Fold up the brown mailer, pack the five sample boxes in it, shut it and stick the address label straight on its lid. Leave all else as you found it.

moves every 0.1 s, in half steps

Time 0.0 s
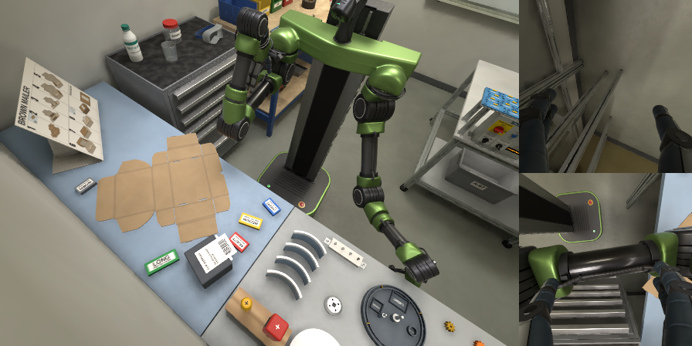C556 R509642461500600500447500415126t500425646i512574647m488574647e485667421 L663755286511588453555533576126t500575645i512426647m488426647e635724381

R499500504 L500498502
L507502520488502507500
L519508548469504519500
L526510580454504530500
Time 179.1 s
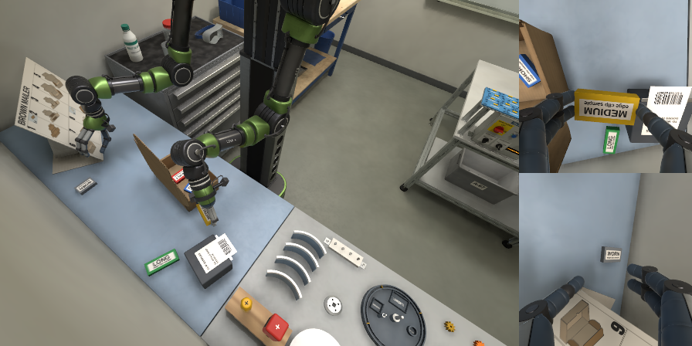C556 R351691401477577440473436429058t500462646i512538647m488537647e425647476 L467686341498600497548499412077t500548645i512454647m488453647e520649413

L436510628498586500500
L439510629498582500500
L439508631498580500500
L437510631500578498500
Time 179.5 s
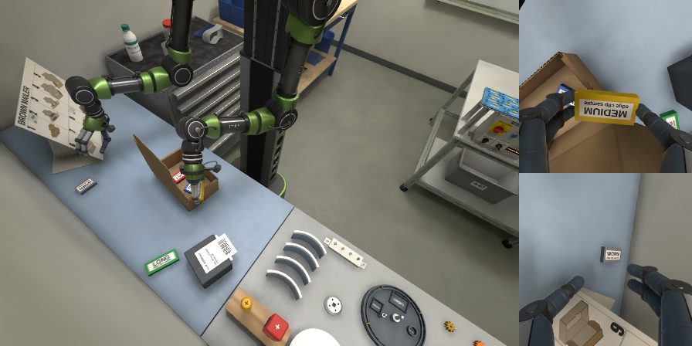C556 R350691401477577440473436429058t500462646i512538647m488537647e425647476 L456688363498600497502497400077t500548645i512454647m488453647e529651424

L434510628500578498500
L425510622503580497500
L417510613503580497500
L400508597505584497500
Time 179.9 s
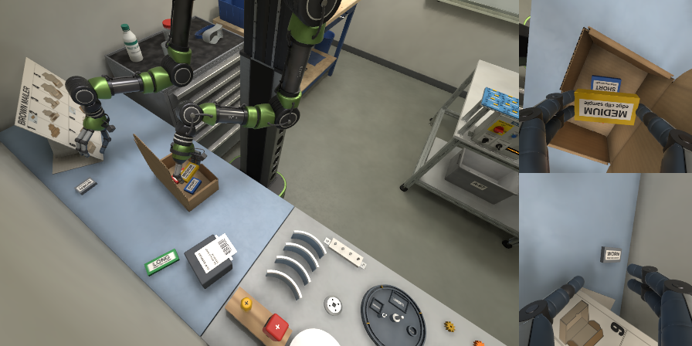C556 R350691401477577440473436429058t500462646i512538647m488537647e425647476 L443690383499600498456498410077t500548645i512454647m488453647e532651427

L393508577505582497500
L418504548504560499500
L454502522
hold
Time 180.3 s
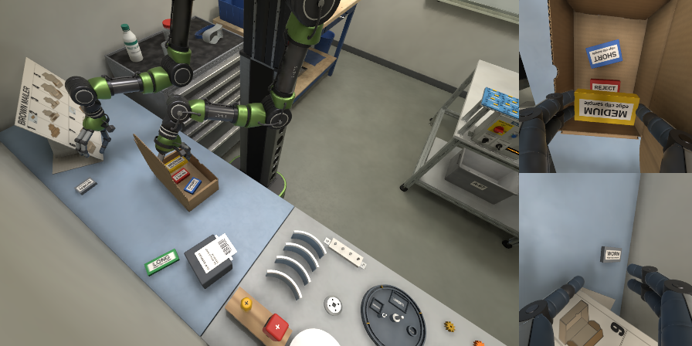C556 R350691401477577440473436429058t500462646i512538647m488537647e425647476 L430691391501600499430500428077t500548645i512454647m488453647e525651425

hold
hold
hold
L502498500
L502502500
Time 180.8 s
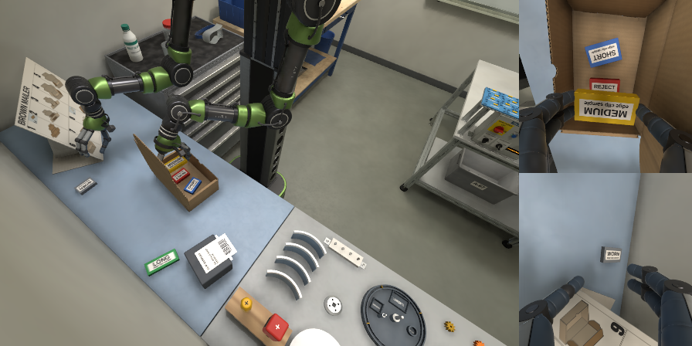C556 R350691401477577440473436429058t500462646i512538647m488537647e425647476 L430691391500600500430500429077t500548645i512454647m488453647e525651425

L508522500
L513548499
L515568499
L510576500
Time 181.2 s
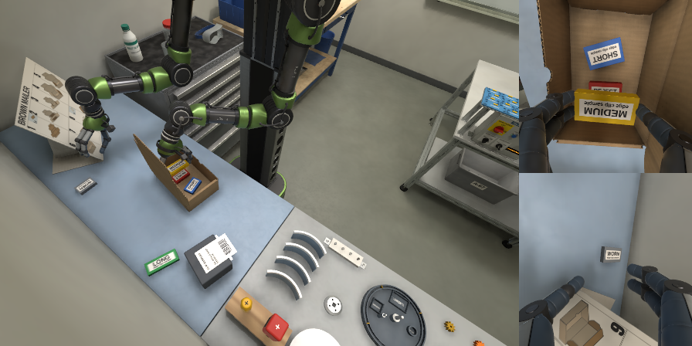C556 R350691401477577440473436429058t500462646i512538647m488537647e425647476 L431697391500600500430500429077t500548645i512454647m488453647e527651425

L506566501
L502548500
L502534500
L502528500
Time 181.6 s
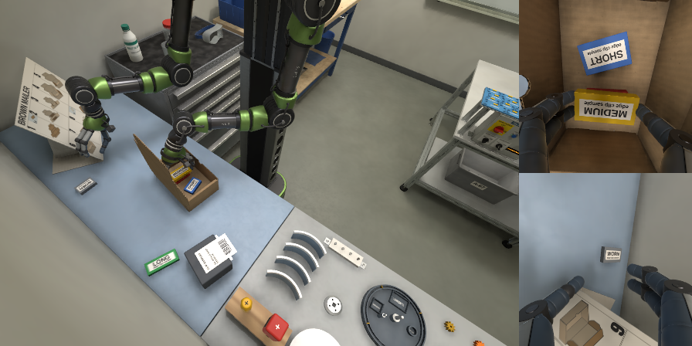C556 R350691401477577440473436429058t500462646i512538647m488537647e425647476 L432707391500600500430500428077t500548645i512454647m488453647e528651426

L502520500
hold
hold
hold
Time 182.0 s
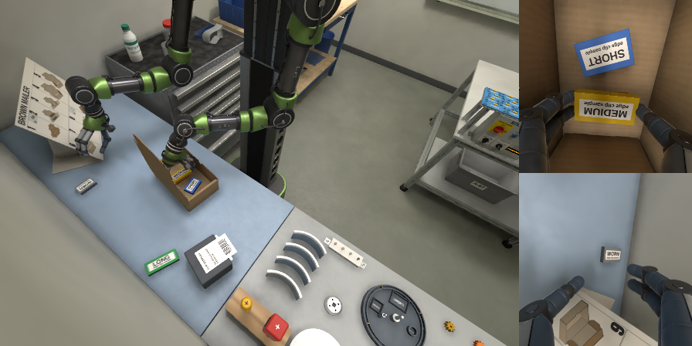C556 R350691401477577440473436429058t500462646i512538647m488537647e425647476 L432709391500600500430500429077t500548645i512454647m488454647e528651426

R494504482514474510500 L502500500t500486499i500513499m500512499
R487508462528448519500 L502498500t500495500i500504500m500504500
R478510445538428528500 L502492500t500501500i500499500m500499500
R479512441544422531500 L502484500t500502500i500498500m500498500
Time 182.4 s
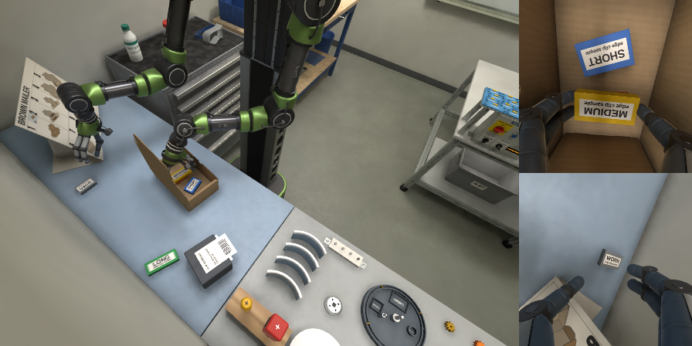C556 R348693395485583447502446416058t500462646i512537647m488537647e421645470 L432709391500600500430500428081t500550645i512452647m488452647e528651426

R479512441544422531500 L502458500t500503500i500497500m500497500
R481512442544422531500 L504432501t500503500i500496500m500496500
R481512442544422531500 L504408501t500510500i500490500m500490500
R482512440544420531500 L509404498500498500500t500508500i500492500m500492500
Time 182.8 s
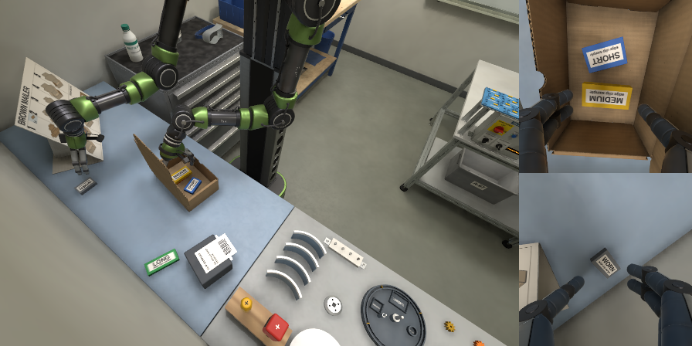C556 R344696385490593464549473417058t500462646i512537647m488537647e415639458 L432698390500600500430500428093t500556645i512446647m488446647e528651426

R482512440544420531500 L543428476499484504500t500505500i500494500
R483512442542424531500 L584460451500470510500
R489508460529446524500 L613486427499458512500
R497502479 L621496417499454514500
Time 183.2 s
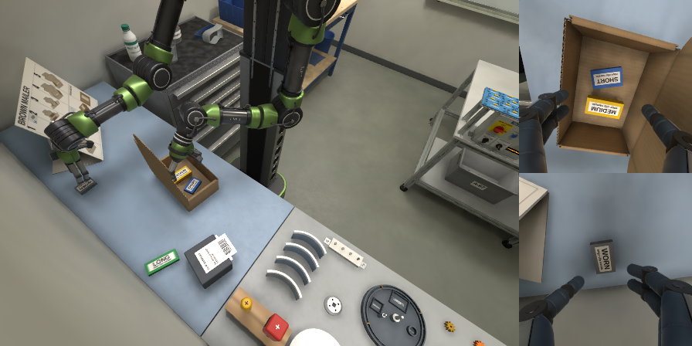C556 R341698377487597480580499440058t500462646i512537647m488537647e413632447 L444691382494600499443496418099t500559645i512442647m488443647e535652428

L614500406499454512500
L605500398499454512500
L592500387500456510500
L578498377500456510500
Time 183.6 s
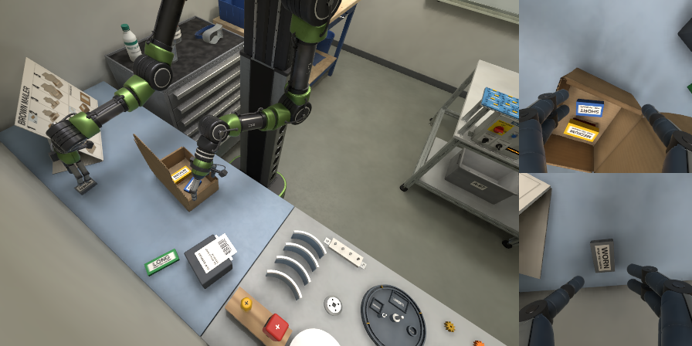C556 R341698376486597481581500442058t500462646i512537647m488537647e413632446 L461691364487599498467494406099t500559645i512442647m488443647e543651433

L562496367500454510500
L545496361500454510500
L527496356502454509500
L509494354502454509500
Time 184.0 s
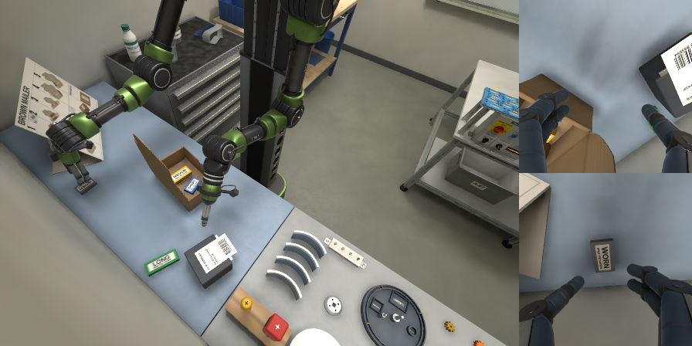C556 R341698376486597481581500442058t500462646i512537647m488537647e413632447 L468690341482598495493494400099t500559645i512442647m488443647e536652428

L484494356502454509500
L462496361501454506500
L437502371502454507500
L418508383502454507500
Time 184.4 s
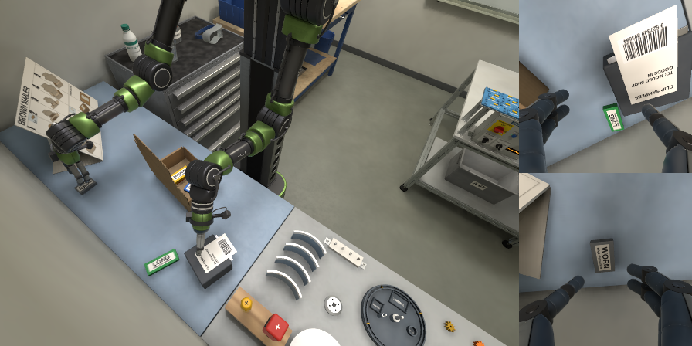C556 R341698376486597481581500441058t500462646i512537647m488537647e413632447 L461691318480598492520497402099t500559645i512442647m488443647e522649410

L398516405502454507500
L382524426501456504500
L371532454501460504500
L372536475501464504500
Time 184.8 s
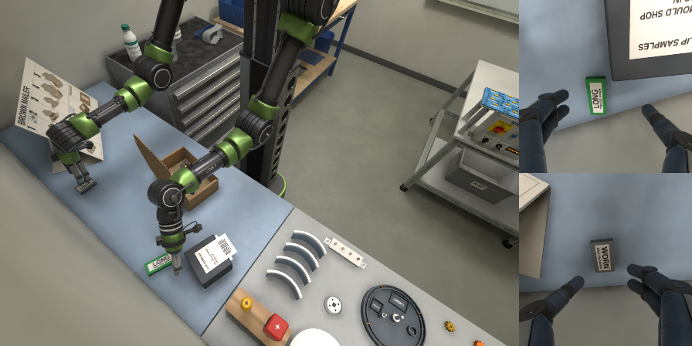C556 R341698376486597481581500441058t500462646i512537647m488537647e413632447 L441695305479597489544499410099t500559645i512442647m488443647e505640393

L408526490501474502500
hold
L487502501
hold
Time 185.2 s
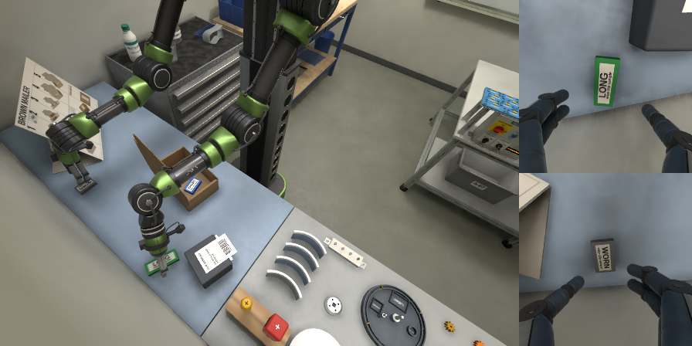C556 R341698376486597481581500442058t500462646i512537647m488537647e413632447 L432698304480597488552500415099t500559645i512442647m488443647e495632387

hold
hold
hold
Lt500495500i500504500m500504500
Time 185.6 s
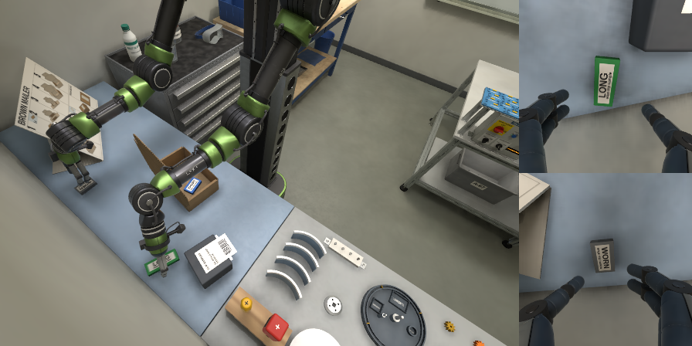C556 R341698376486597481581500441058t500462646i512537647m488537647e413632447 L432698304480597488552500414099t500559645i512442647m488443647e495632387

Lt500487500i500511500m500512500
L501498502t500487500i500511500m500512500
Lt500487500i500512500m500512500
Lt500489500i500512500m500512500
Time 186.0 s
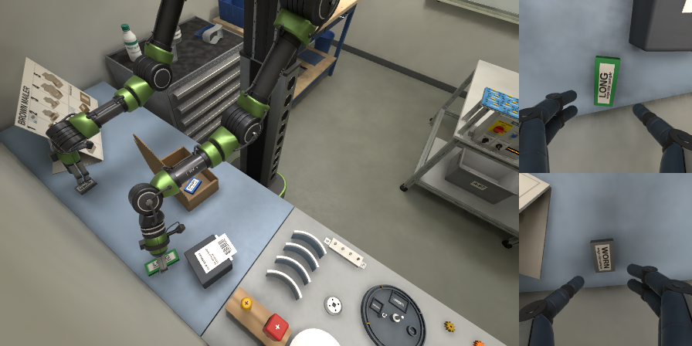C556 R341698376486597481581500441058t500462646i512537647m488537647e413632447 L432698304480597488552500414072t500545645i512455647m488455647e495632387

Lt500494500i500510500m500505500
Lt500495500i500505500m500505500
Lt500498500i500501500m500501500
Lt500493499i500504499m500506499
Lt500498500i500502500m500502500
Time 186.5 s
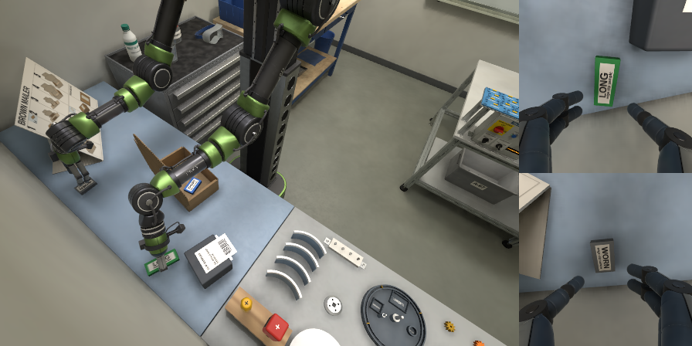C556 R341698376486597481581500441058t500462646i512537647m488537647e413632447 L432698304480597488552500414059t500538645i512462647m488461647e495632387

R503502503 L501502502t500493499i500506499m500505499
R502524507 L499524504t500502501i500500501m500500501
R502548511 L494548507i500499500
R502560511 L494560507498500501500t500504501
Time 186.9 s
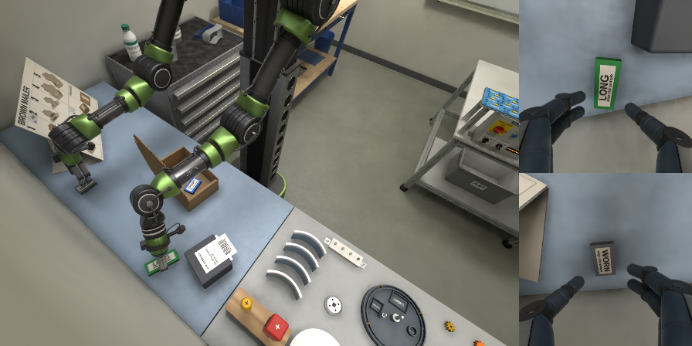C556 R341702377486597481581500441058t500462646i512537647m488537647e413632447 L432702304480597488552500414055t500536645i512464647m488464647e495632387

R501558506 L497558505m500499500
R501550504 L501552504
R501542504 L501542502
R503528503 L501528502
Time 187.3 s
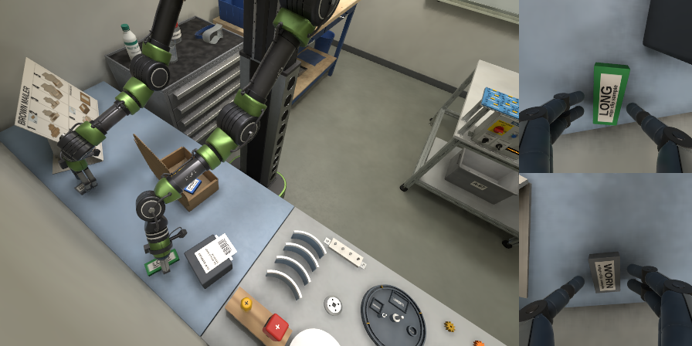C556 R341711377486597481581500441058t500462646i512537647m488537647e412630445 L431711305479597487552500414057t500538646i512463646m488463647e492629385

hold
hold
hold
hold
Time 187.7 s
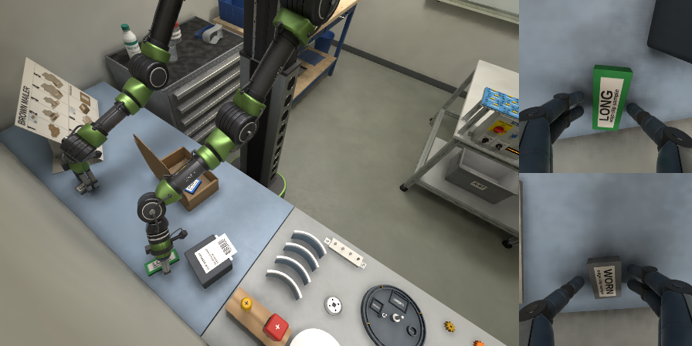C556 R341713377486597480581500441058t500462646i512537647m488537647e411630444 L431713305479597487552500414057t500538646i512463646m488463647e492629385

hold
hold
Li500499501
hold
R501496502
Ri500499500
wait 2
Rt500505500i500495500m500495500 Lt500495500i500505500m500505500
hold
Rt500505500i500495500m500495500 Lt500495500m500505500
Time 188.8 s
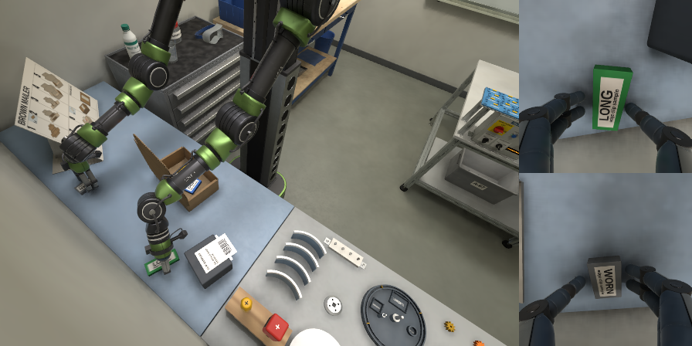C556 R341713377486597480581500441054t500464646i512535647m488536647e411630444 L431713305479597487552500414055t500536646i512464647m488464647e492629385

Rt500505500i500495500m500495500 Lt500495500i500505500m500505500
Rt500505500i500495500m500495500 L504500501t500495500i500505500m500505500
Rt500505500i500495500m500494500 Lt500494500i500505500m500505500
Rt500505500i500495500m500494500 Lt500494500i500505500m500505500
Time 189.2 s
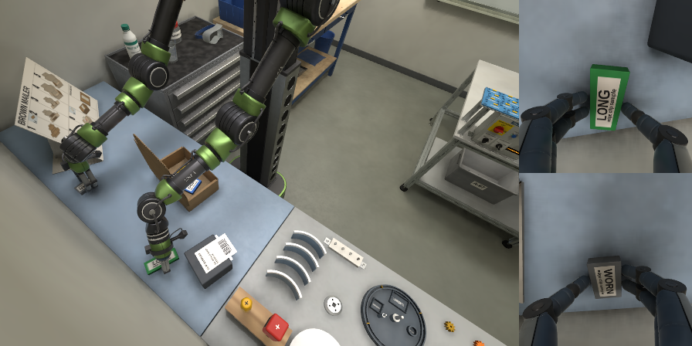C556 R341713377486597480581500441041t500470646i512529647m488529647e411630444 L431713305479597487552500414043t500529646i512468647m488471647e492629385

Rt500505500i500495500m500494500 Lt500494500i500505500m500506500
Rt500503499i500498499m500498499 Lt500500499i500505500m500501500
Rt500510497i500493498m500493498 Li500505500
Rt500516494i500488496m500488496 Lt500501499i500501500
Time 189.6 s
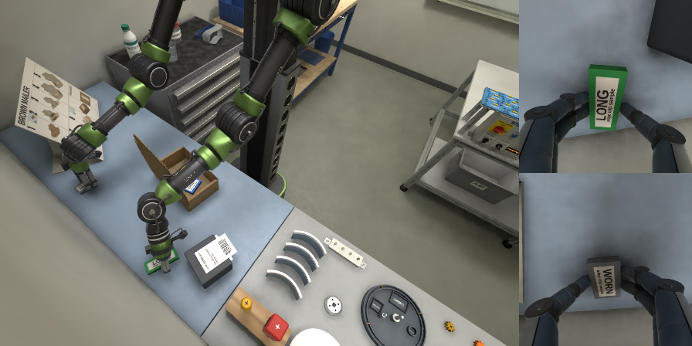C556 R341713377486597480581500441038t500472646i512527647m488527647e411630444 L431713305479597487552500414040t500528646i512471647m488471647e492629385

Rt500518494i500486496m500486496 Lt500491498i500504499m500507498
Ri500486496m500485496 Lt500484496i500508498m500511497
Lt500479494i500513497m500515496
Lt500482494m500515496
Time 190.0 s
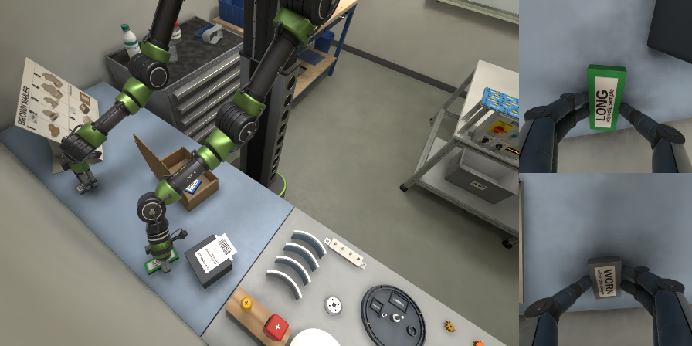C556 R341713377486597480581500441036t500474645i512527646m488527647e411630444 L431713305479597487552500414036t500525645i512471646m488472647e492629385

Li500514497m500516496
hold
Lt500484495
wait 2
R504482501 L504486501
R504464501 L504470501
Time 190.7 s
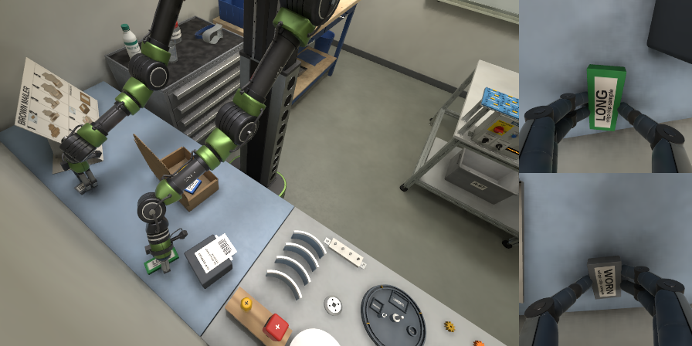C556 R341713377486597481581500441036t500474645i512527646m488527647e412630445 L431713305479597487552500414036t500525645i512471646m488472647e492629385

R504446501 L504448501
R508438508 L509432506502502500500
R528446538 L524416527506502501500t500489497i500509498m500512497
R553458571 L550408549510504502500
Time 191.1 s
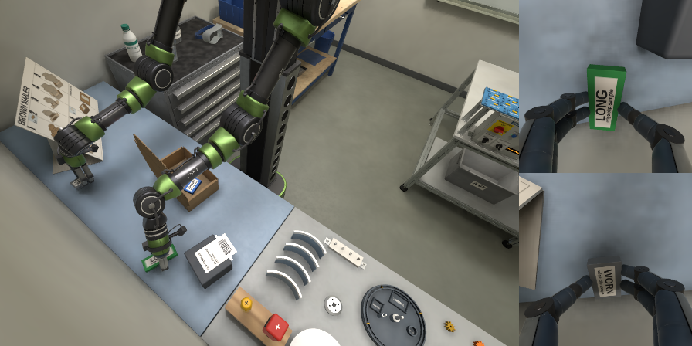C556 R342704379486597480581500442036t500474645i512527646m488527647e415634449 L432703306479597488551501414036t500525645i512471646m488472647e496633388

R573468596 L578414567511504505500t500487496i500511497m500513496
R581470606 L601428574511506505500t500485496i500512497m500515496
R582472609 L617450576511506505500t500483495i500514497m500516496
R582474609 L624468574509506504500
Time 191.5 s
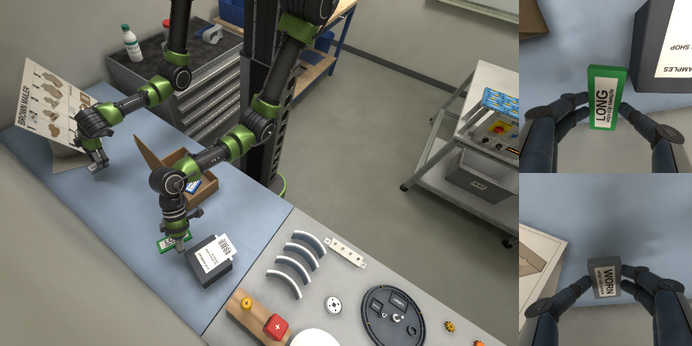C556 R355698395486597480581500442036t500474645i512527646m488527647e427646466 L447690317476597494549507413036t500525645i512472646m488472647e510643400

R581476608 L625484576508504502500
R581476608 L622494583508504502500
R581476608 L610502597506504501500
R581474608 L592508611504504501500
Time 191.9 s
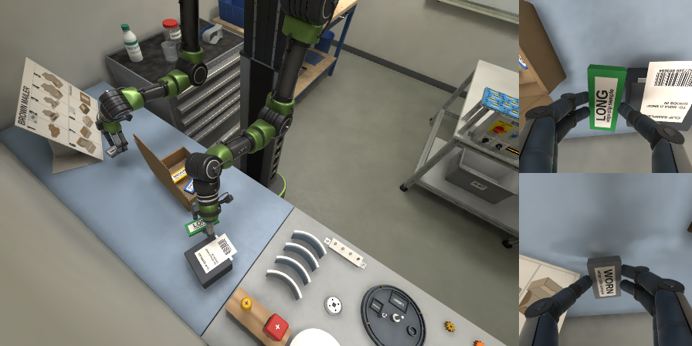C556 R368694413485597480581500442036t500474645i512527646m488527647e440651484 L467688331474597499547512412036t500525645i512472646m488472647e525650414

R581474608 L556508625500504500500
R576474601 L515508633498504500500
R553482571 L470504633496504499500
R528490538 L437502624495504497500
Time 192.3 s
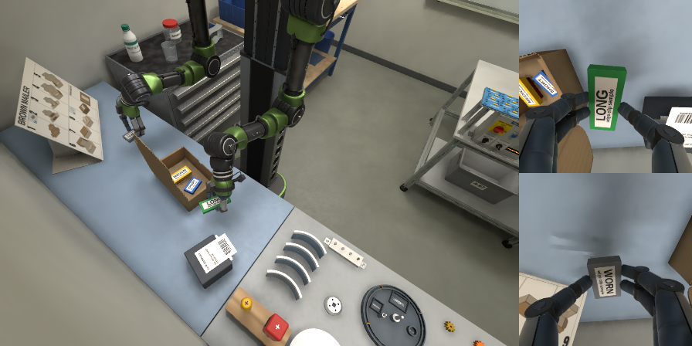C556 R381690429485597480581500442036t500474645i512527646m488527647e451651500 L472690352474596498545510411036t500525645i512472646m488472647e537651430

L411500612493504496500
L395502602491502496500
L386504596489502495500
L390512588489502495500
